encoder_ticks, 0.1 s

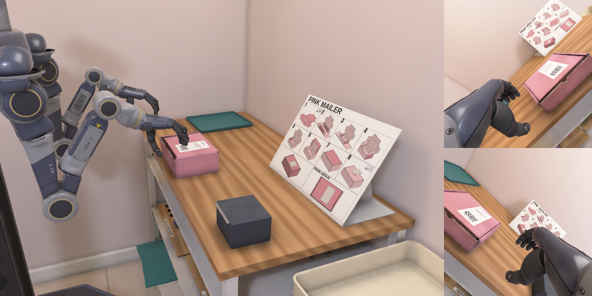R joints -20 12 14 134 0 -89 -7, 447 -151 1013, 34 1 -94, 93 18 33, 63, tips 15 8 125, 22 86 125, 4 86 126, -13 86 122, -28 88 109. L joints 42 12 -32 136 19 -91 -9, 431 208 1012, 32 -1 -95, -93 20 -32, 62, tips 15 -8 125, 21 -86 126, 4 -86 125, -12 -86 122, -27 -88 109. Torso joints 591. Base. Camera 241 -1146 1419, 33 87 -38, 94 -35 0
1826,2182,2205,3571,2047,1039,1967,63,15,8,125,22,86,125,4,86,126,-13,86,122,-28,88,109,2522,2187,1685,3593,2270,1018,1941,62,15,-8,125,21,-86,126,4,-86,125,-12,-86,122,-27,-88,109,591,0,0,2048

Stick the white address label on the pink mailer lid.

1825,2182,2205,3571,2047,1040,1967,63,15,8,125,21,86,125,4,86,126,-13,86,122,-28,88,109,2524,2160,1683,3604,2242,1039,1937,62,15,-8,125,21,-86,125,4,-86,125,-12,-87,121,-27,-88,109,591,0,0,2048
